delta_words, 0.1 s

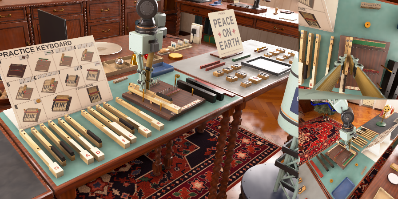R -1 543 1199, 0 100 0, 71 0 71, 11. Base. Camera 624, 2 45 89, 100 -3 0

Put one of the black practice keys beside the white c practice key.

R down 3 tipaway 0 close 11
